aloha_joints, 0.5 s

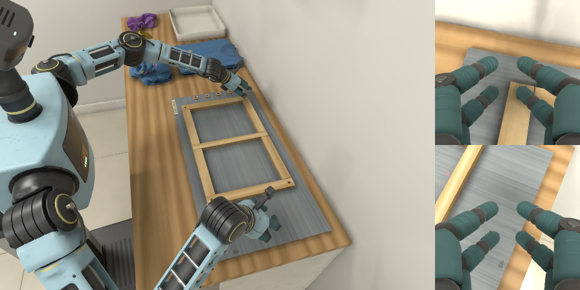R joints 17 49 1 120 -123 86 -83, 522 -300 158, 59 21 -78, 33 -94 -1, 18, tips 19 -17 131, 19 17 131, -19 17 131, -19 -17 131. L joints 89 36 -115 55 -114 29 -38, 754 338 62, 73 9 -67, 13 -99 0, 18, tips 19 17 131, 19 -17 131, -19 -17 131, -19 17 131. Torso joints 623. Base. Camera 300 -558 798, 23 63 -75, 94 -33 1
[1.552, 0.620, -2.006, 0.961, -1.996, 0.508, -0.666, 0.16, 0.019, 0.017, 0.131, 0.019, -0.017, 0.131, -0.019, -0.017, 0.131, -0.019, 0.017, 0.131, 0.291, 0.854, 0.013, 2.103, -2.153, 1.503, -1.455, 0.16, 0.019, -0.017, 0.131, 0.019, 0.017, 0.131, -0.019, 0.017, 0.131, -0.019, -0.017, 0.131, 0.623, 0.000, 0.000, 0.000]

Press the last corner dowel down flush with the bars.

[1.522, 0.600, -2.004, 0.923, -1.996, 0.486, -0.667, 0.16, 0.019, 0.017, 0.131, 0.019, -0.017, 0.131, -0.019, -0.018, 0.131, -0.019, 0.017, 0.131, 0.295, 0.854, 0.009, 2.100, -2.154, 1.503, -1.455, 0.16, 0.019, -0.017, 0.131, 0.019, 0.017, 0.131, -0.019, 0.017, 0.132, -0.019, -0.017, 0.131, 0.623, 0.000, 0.000, 0.000]
